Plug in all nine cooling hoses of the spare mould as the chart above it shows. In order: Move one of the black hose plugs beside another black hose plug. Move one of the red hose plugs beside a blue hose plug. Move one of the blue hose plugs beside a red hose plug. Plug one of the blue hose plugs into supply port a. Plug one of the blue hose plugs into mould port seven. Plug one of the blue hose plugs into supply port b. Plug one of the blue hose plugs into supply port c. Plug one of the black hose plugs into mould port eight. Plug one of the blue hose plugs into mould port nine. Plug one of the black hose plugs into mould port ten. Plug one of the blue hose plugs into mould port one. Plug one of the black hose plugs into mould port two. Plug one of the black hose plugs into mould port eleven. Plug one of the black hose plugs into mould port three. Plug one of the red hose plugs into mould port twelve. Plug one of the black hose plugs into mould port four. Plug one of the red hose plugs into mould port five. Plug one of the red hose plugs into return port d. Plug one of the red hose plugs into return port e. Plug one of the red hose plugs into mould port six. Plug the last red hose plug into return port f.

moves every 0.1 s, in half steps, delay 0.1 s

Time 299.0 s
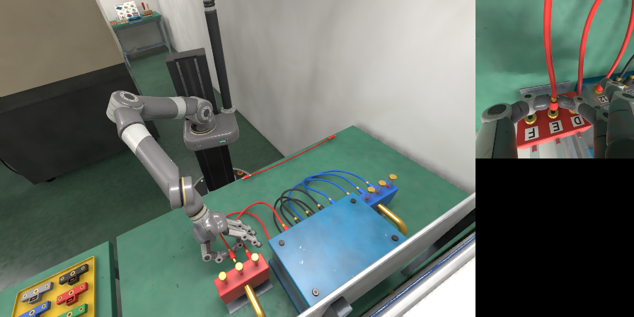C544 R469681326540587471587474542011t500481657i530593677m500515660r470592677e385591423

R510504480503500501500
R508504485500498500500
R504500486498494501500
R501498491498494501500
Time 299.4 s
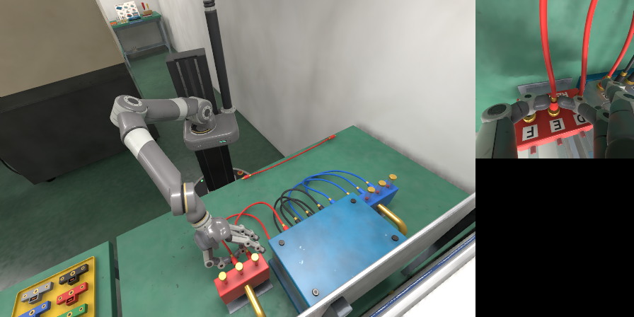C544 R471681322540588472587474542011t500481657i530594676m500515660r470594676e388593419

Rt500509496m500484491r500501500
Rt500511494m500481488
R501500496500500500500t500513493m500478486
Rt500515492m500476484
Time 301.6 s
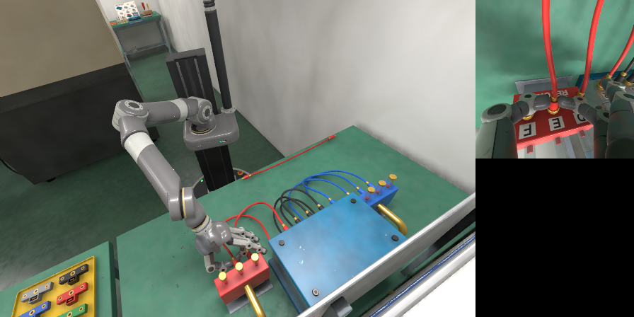C544 R472681320542587474584474547013t500480657i530594676m500516660r470595676e389596416

hold
R500502500t500498500
hold
R498496501t500497500i500504498m500504500r500504498
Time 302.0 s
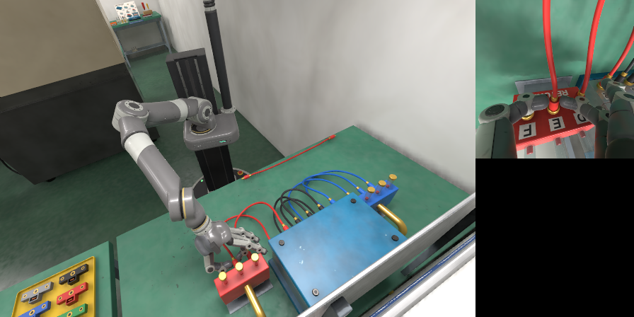C544 R473682320542587474584474548017t500478657i530594676m500518660r470595676e389596416

R490478507i500516492m500505500r500516491
R483458518500502500500t500497501i500520489r500520488e483476524
R483446539499512503500i500519488r500516490e484450543
R491448557499522503500i500515489r500514490e496422560
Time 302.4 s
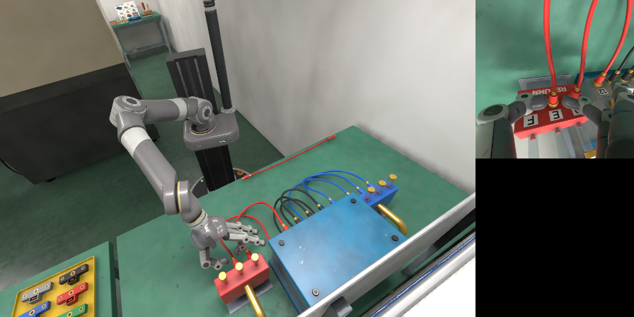C544 R470675323541587473585474546024t500475657i530610668m500523660r470611668e387594419

R506458573497530505500i500511491r500510492e516406570
R513468582498536507500r500508493e534404575
R516476585500538506500i500504497r500505496e552406578
R516480585500538506500e569408579
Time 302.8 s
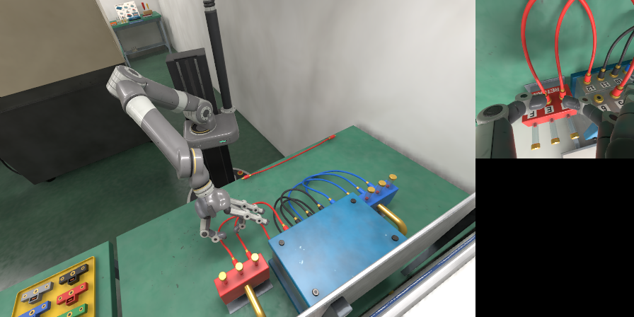C544 R470667337531588464594478527026t500474658i530623659m500523660r470622659e390574435

R516482583500538506500
R517486587500540506500
R518490589500540506500
R519492593502542508500
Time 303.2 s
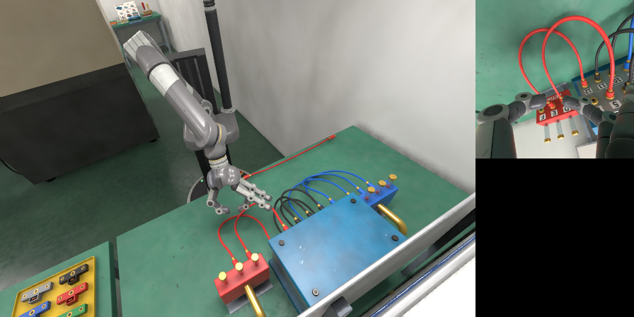C544 R474663358513588455598483494026t500474658i530625657m500523660r470625657e408555454

R522496602503548510500
R522504610503552510500
R523514612505552509500
R520528611505552509500e522504489
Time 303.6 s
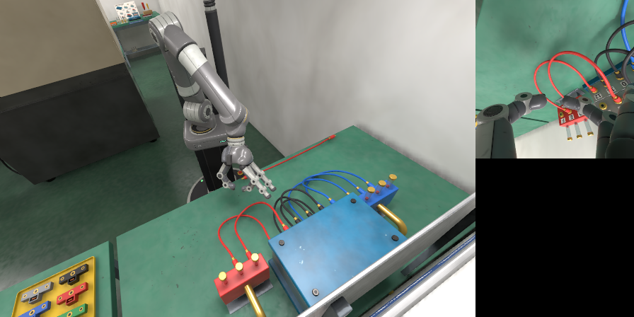C544 R478663382491589455590488458026t500474658i530625657m500523660r470625657e428546472

R521544607507550508500
R522556604506550506500
R521566600506548506500
R519570595508544506500
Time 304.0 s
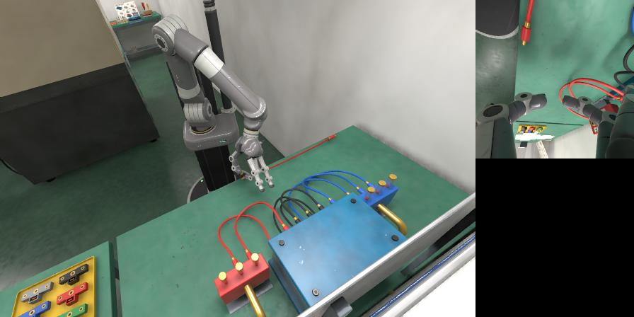C544 R482673406471589465568493427026t500474658i530625657m500523660r470625657e433548465

R516568585508538506500
R514560569508532504500
R511542547505522503500
R505526528503512501500
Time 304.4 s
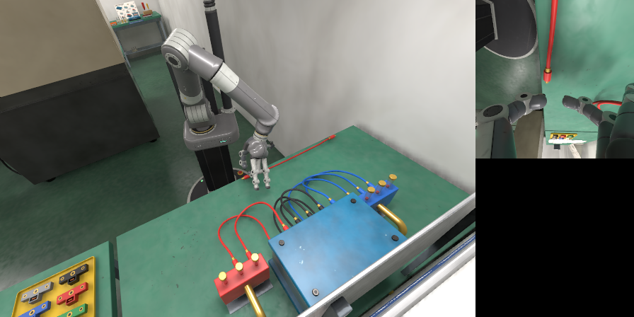C544 R485686422460589477547498412026t500474658i530625657m500523660r470625657e442556448

R503512516502506499500e503510482
R502506508
R501502502502502499500
R500500500
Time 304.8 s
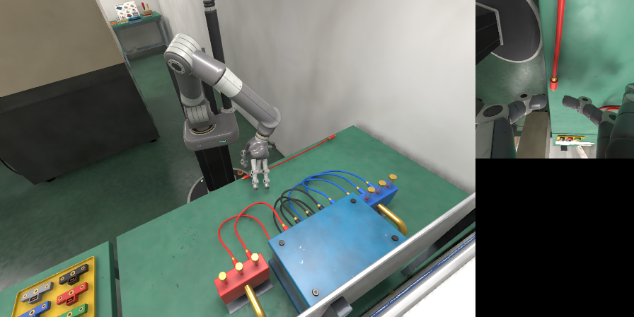C544 R485690426458589481541500409026t500474658i530625657m500523660r470625657e444559443

R500500500
hold
hold
R501522497500498500500
R505544496500496500500
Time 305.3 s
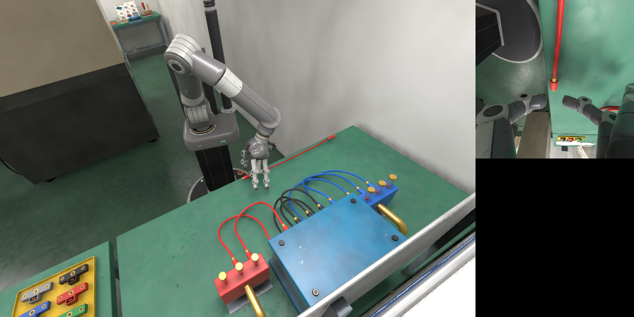C544 R486691426458589481541500409026t500474658i530625657m500523660r470625657e444559443

R505548496500496500500
R504538499
R501530496
R503526491i500501499
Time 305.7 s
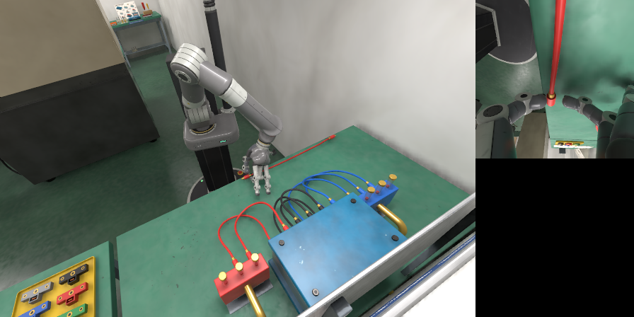C544 R486700425458589481543500410026t500474658i530625657m500523660r470625657e449565436

R502518493t500504500i500498502m500496500
Rt500505500i500496504m500495500
Rt500504501m500495500
Rt500503501m500495500
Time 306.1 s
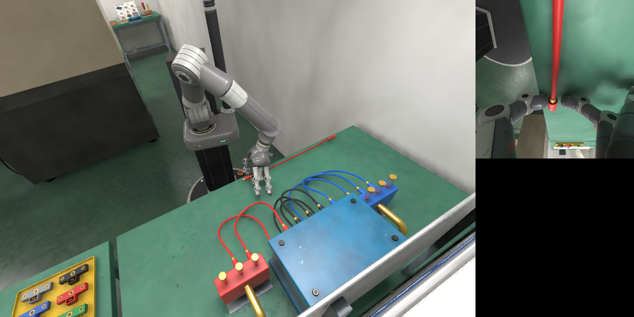C544 R487702425460589478542497409021t500477657i530629653m500521660r470625657e450566436

Rt500502501m500495500
Rt500502501m500495500
Rt500498501m500499500
Rt500505497i500494505m500490494r500497503
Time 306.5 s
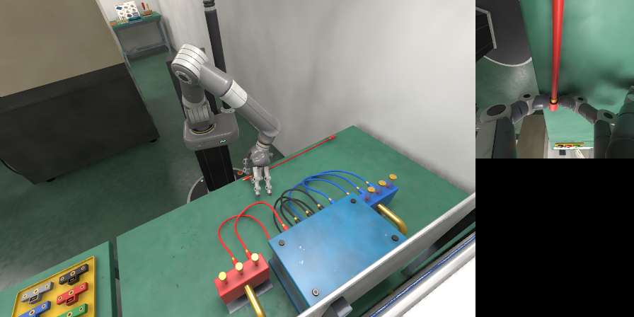C544 R487702425460589478542497409013t500479657i530629653m500516660r470625657e450566436

Rt500511494i500491508m500480487r500493506
R499510498t500517491i500492508m500474482r500493506
Rt500516491i500493507r500492506
Rt500518491m500474483r500492506
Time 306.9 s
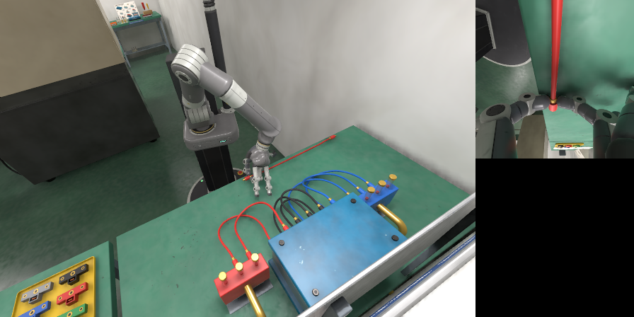C544 R487702424461589478542496410010t500480656i530628654m500514659r470618662e450565436

Ri500490509r500492506
Rm500473483r500492505
Rm500473482r500492505
Rr500493504
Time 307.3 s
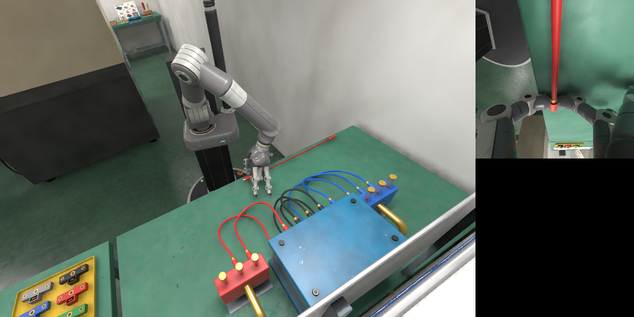C544 R487702424461589478542496410010t500481657i530627655m500514660r470610669e450565436

R497508499r500492504
R497490499
R497464499r500494503
R490438495506498506500i500491507m500472481r500494503e468470531
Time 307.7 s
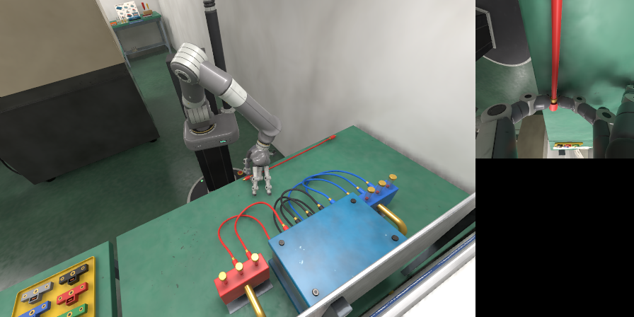C544 R487701424461589478543496410010t500481657i530625657m500514660r470600674e449565437

R483422485503496503500t500515491i500492506m500475483e455458550
R471410474503494501500t500517490i500492506m500472481e450448573
R462400466501490504500i500492505e449444596
R457398463501490504500i500492505
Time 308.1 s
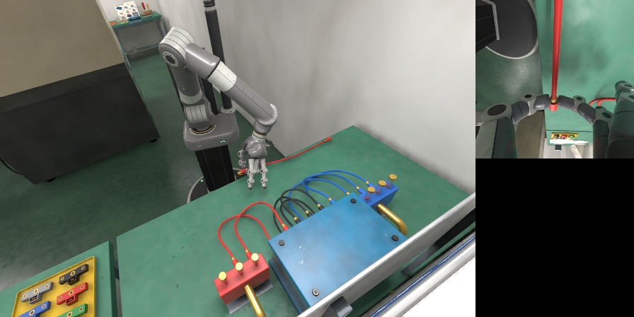C544 R482681420460589478547499412010t500481657i530612667m500514660r470595676e440555449

R459404463501492502500i500492505
R461406464499492503500i500492505
R462408466499490504500
R462408466499490503500
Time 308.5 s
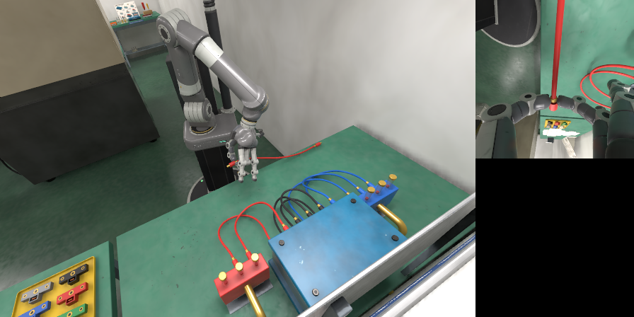C544 R473660412461589475553500415010t500481657i530602673m500514660r470595676e434546477

R459402463499490503500e521498600
R456394461499490503500
R453394458499488503500
R450396455499488503500
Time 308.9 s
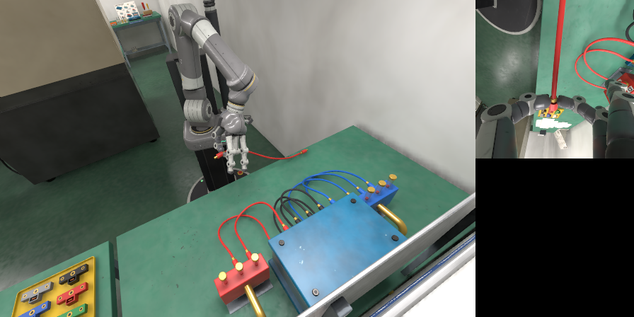C544 R464637403463588471560499420010t500481657i530600675m500514660r470595676e439545500

R444404449499486504500
R435416439499484504500
R426426433499484503500
R421434431499482503500
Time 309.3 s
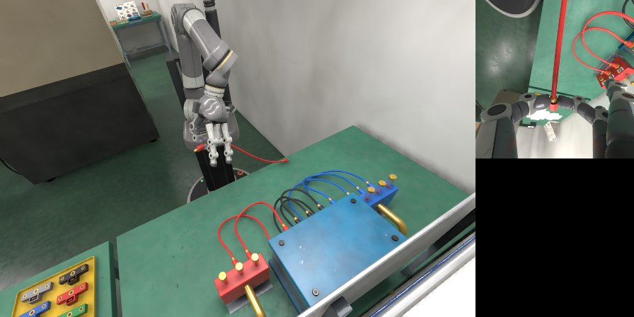C544 R453618393465588467568500427010t500481657i530600675m500514660r470595676e439545506

R418440427497480503500
R418444425497480503500
R417446423497480503500
R417450423496478501500
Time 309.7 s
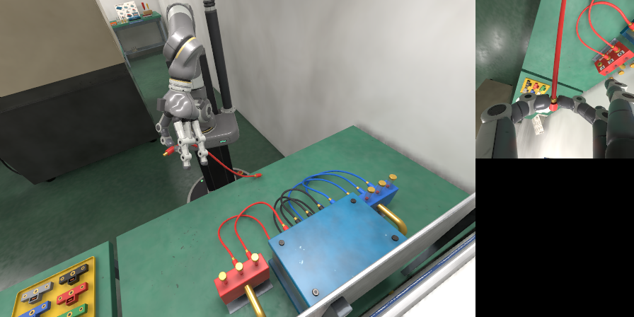C544 R433602374470587461580500440010t500481657i530600675m500514660r470595676e436545500

R415452424496478501500
R415450424496478501500
R415450422496478501500
R415452422494480502500
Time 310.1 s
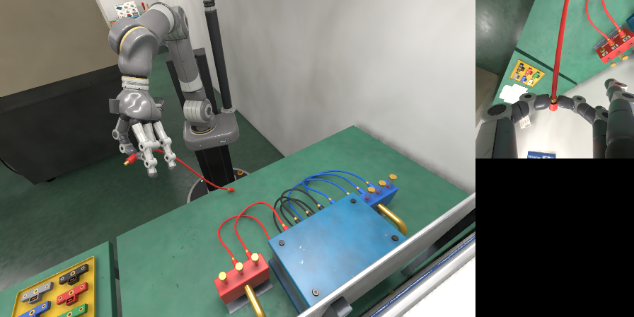C544 R414591357477586455589500454010t500481657i530600675m500514660r470595676e431544488

R415452424494480502500
R419454423496478501500
R428464420496472499500
R454484427495470497500e446526429
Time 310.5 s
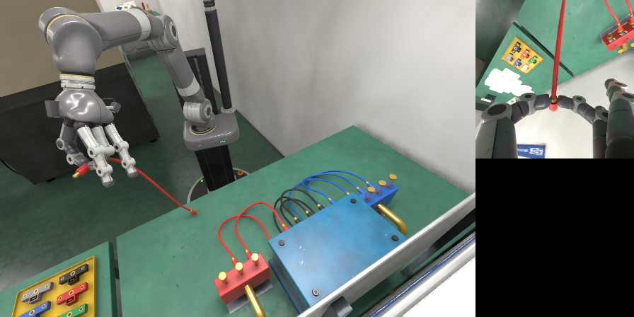C544 R398582342483585451595500468010t500481657i530600675m500514660r470595676e422547470

R513526456496472493500e469512474
R570560488498474488500e500496515
R601572508498476488500
R604576515500480487500
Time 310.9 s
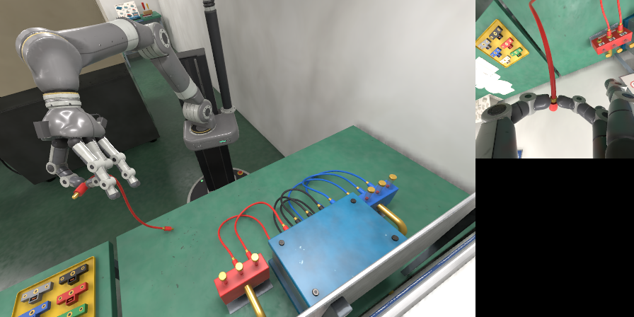C544 R402588331502585448599493491009t500481657i530600675m500514660r470595676e415550462

R596578520503484489500
R599576521503484489500
R600576523503484489500
R597574522503484489500
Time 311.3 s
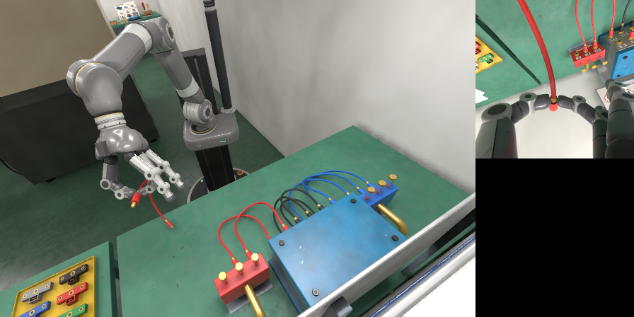C544 R425606335516585450599484504010t500481657i530600675m500514660r470595676e419548468

R595574520505484488500
R597574522505484490500
R596574520505484490500
R596574520505484488500
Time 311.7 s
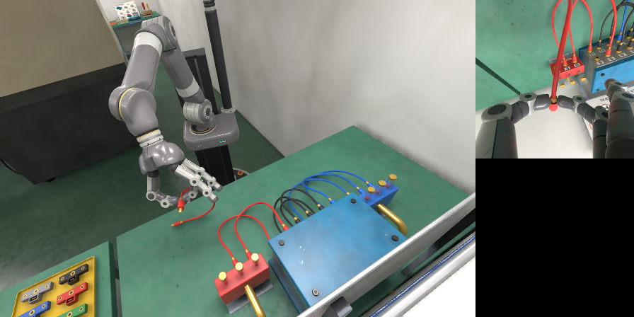C544 R446622340528585455596477515010t500481657i530600675m500514660r470595676e422547469

R595576520505484488500
R595574520503484491500
R596574520505484490500
R596572518505484490500
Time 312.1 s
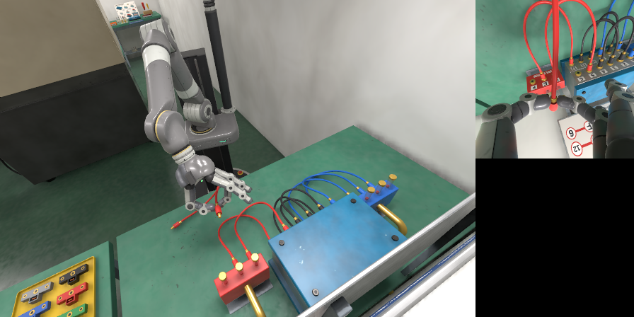C544 R465637344538584461592470525010t500481657i530600675m500514660r470595676e421549463

R594574518505484490500
R592572519505484490500
R584570513506486492500
R570566503505488494500
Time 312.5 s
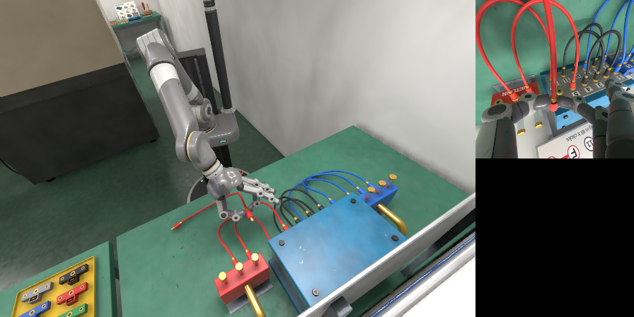C544 R489656349549582472585461535010t500481657i530600675m500514660r470595676e420554451

R554560491503492495500
R536554482
R521544479499498498500
R513534481
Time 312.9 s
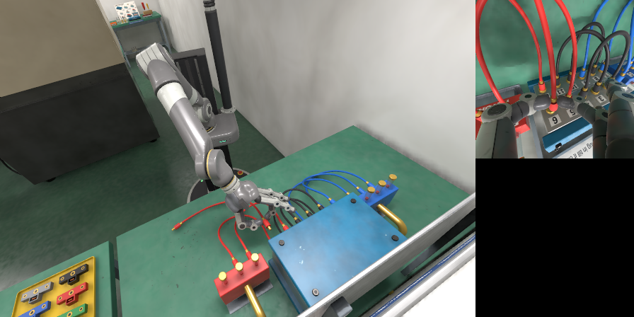C544 R500669347553582476582458538010t500481657i530600675m500514660r470595676e421561438

R505518488
R502506493t500514491i500498501m500477485r500498501
Rt500511493m500482489
Rt500508495i500497501m500487493r500497501
